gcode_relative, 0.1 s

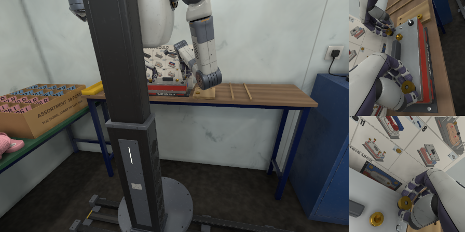R 497 -107 922, 1 0 -100, 100 -8 1, 25, tips 12 27 124, 21 67 125, 4 66 125, -13 62 122, -28 65 110. L 405 100 922, 0 0 -100, -38 92 0, 23, tips 19 -29 124, 21 -66 125, 3 -67 125, -12 -62 121, -28 -65 109. Base. Camera -680 -310 1234, 87 21 -45, 21 -98 -5

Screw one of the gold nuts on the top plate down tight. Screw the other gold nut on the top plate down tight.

T1 G91 G1 X0.0 Y0.0 Z0.0 A0.0 B0.0 C0.0 S36.9
T1 M100 (thumb) 1.0 -1.0 0.0
T1 M100 (index) 0.5 -1.6 -0.1
T1 M100 (middle) 0.0 -1.4 -0.1
T1 M100 (little) 0.0 2.0 0.0
T2 G91 G1 X0.0 Y0.0 Z0.0 A0.0 B0.0 C0.0 S36.3
T2 M100 (thumb) -2.3 2.3 0.0
T2 M100 (middle) 0.0 1.4 0.0
